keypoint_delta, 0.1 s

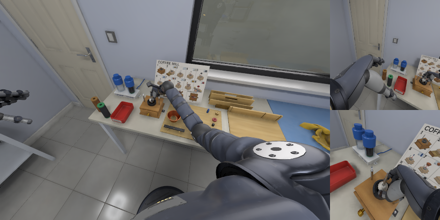R -99 558 598, -42 91 -7, -18 -1 98, 17, tips 16 24 125, 15 68 125, 6 44 67, -10 42 61, -21 40 55. L -470 271 251, 53 65 54, 50 28 -82, 96, tips 15 12 123, 21 -106 124, 4 -106 125, -13 -107 122, -28 -104 102. Base. Head -24 49. Camera 672, 0 75 66, 100 0 0

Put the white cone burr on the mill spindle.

R500503498496500517503500488t500504499i501495500m500500499r500500500l500500500 L500500500 B500500500
